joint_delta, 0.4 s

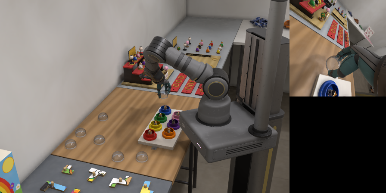R joints 26 56 -51 106 6 30 83, 124 -436 87, 0 -1 -100, -85 -52 0, 44, tips 13 10 104, 18 67 105, 3 66 105. Torso joints 552. Base. Camera 686 1103 936, -25 -85 -46, -95 30 -3

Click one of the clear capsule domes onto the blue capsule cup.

R365484477619522504585485t500513498i500491499m500495499 B500500500
